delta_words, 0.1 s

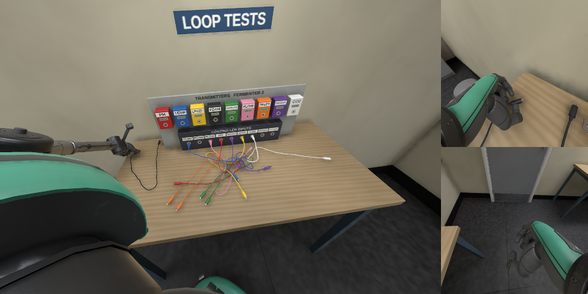R 559 379 18, -2 89 46, 94 17 -28, 10, tips 18 29 106, 18 65 108, 7 43 74, -10 40 66, -22 39 59. L -502 537 620, 21 85 47, 91 0 -41, 9, tips 17 -29 106, 18 -65 107, 7 -43 74, -10 -40 66, -21 -39 59. Base. Head 32 37. Camera 556, -3 65 76, 100 4 0

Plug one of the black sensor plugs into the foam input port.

R right 0 open 1t500500500i500500500m500500500r500500500l500500500 L left 3 down 11 away 4 cw 1 close 3t500497499i500503499m500500499r500500499l501500499 E499500
